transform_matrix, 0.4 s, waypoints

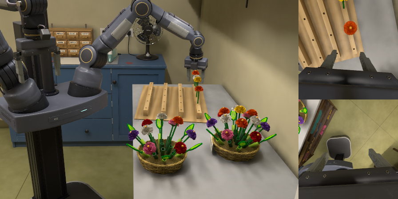R 390 -216 1204, 0 0 -100, 0 -100 0, 110. L 376 622 1006, -6 16 -98, 92 38 1, 62. Base. Camera 1312 -613 1512, -67 64 -38, 69 73 2
right matrix: 1.000 -0.001 -0.001 0.390 -0.001 -1.000 0.000 -0.216 -0.001 0.000 -1.000 1.204; gripper: 0.110
left matrix: -0.379 0.924 -0.056 0.376 0.909 0.383 0.164 0.622 0.173 0.011 -0.985 1.006; gripper: 0.062
base: 0.000 0.000 0.000

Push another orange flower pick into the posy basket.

right matrix: 1.000 -0.002 -0.002 0.390 -0.002 -1.000 0.000 -0.216 -0.002 0.000 -1.000 1.204
left matrix: -0.445 0.890 -0.100 0.354 0.872 0.457 0.179 0.684 0.205 -0.008 -0.979 0.980
